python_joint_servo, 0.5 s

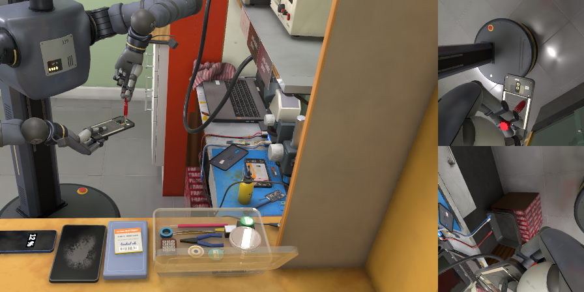R joints 49 66 -72 131 -84 27 -47, 391 -47 911, 8 99 15, 18 13 -97, 2, tips 15 36 124, 20 53 125, 4 52 126, -11 48 119, -27 49 109. L joints 115 34 -94 112 122 -76 -149, 425 16 1035, 34 -65 -68, 62 -39 68, 5, tips 14 -35 124, 24 -58 128, 5 -51 125, -10 -43 56, -22 -42 51. Torso joints 611. Camera 1371 -853 1711, -47 69 -55, 78 61 10
right.servo_j([0.852, 1.154, -1.260, 2.287, -1.472, 0.475, -0.812])
right.gripper.move(0.002)
right.move_thumb(0.015, 0.036, 0.124)
right.move_index(0.020, 0.053, 0.125)
right.move_middle(0.004, 0.052, 0.126)
right.move_ring(-0.011, 0.048, 0.119)
right.move_little(-0.027, 0.049, 0.109)
left.servo_j([1.999, 0.589, -1.643, 1.961, 2.127, -1.327, -2.602])
left.gripper.move(0.005)
left.move_thumb(0.014, -0.035, 0.124)
left.move_index(0.024, -0.058, 0.128)
left.move_middle(0.005, -0.051, 0.125)
left.move_ring(-0.010, -0.043, 0.056)
left.move_little(-0.022, -0.042, 0.051)
torso.move(0.611)

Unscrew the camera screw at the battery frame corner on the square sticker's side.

right.servo_j([0.851, 1.154, -1.259, 2.287, -1.470, 0.474, -0.813])
right.gripper.move(0.000)
right.move_thumb(0.019, 0.065, 0.111)
right.move_index(0.019, 0.031, 0.114)
right.move_middle(0.003, 0.050, 0.124)
right.move_ring(-0.011, 0.043, 0.117)
left.servo_j([2.005, 0.588, -1.634, 1.957, 2.136, -1.337, -2.599])
left.gripper.move(0.003)
left.move_index(0.023, -0.064, 0.129)
left.move_middle(0.006, -0.046, 0.123)
left.move_ring(-0.010, -0.044, 0.056)
left.move_little(-0.021, -0.042, 0.051)
